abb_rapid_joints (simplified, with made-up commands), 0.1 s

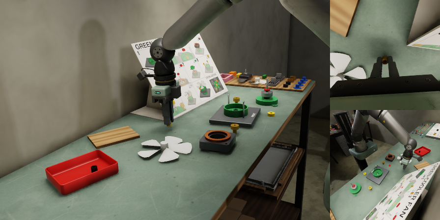R joints 4 42 12 87 -10 53 3, 619 34 35, -3 0 -100, 12 -99 0, 14. Torso joints 508. Base. Camera 79 846 404, 53 -78 -33, -84 -54 -7
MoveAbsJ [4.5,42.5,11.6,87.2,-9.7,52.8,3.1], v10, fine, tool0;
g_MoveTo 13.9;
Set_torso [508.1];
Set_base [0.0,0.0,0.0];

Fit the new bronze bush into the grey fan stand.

MoveAbsJ [7.3,39.1,11.5,90.4,-9.4,55.9,0.5], v300, fine, tool0;
g_MoveTo 0.0;
Set_base [0.0,-0.2,0.0];
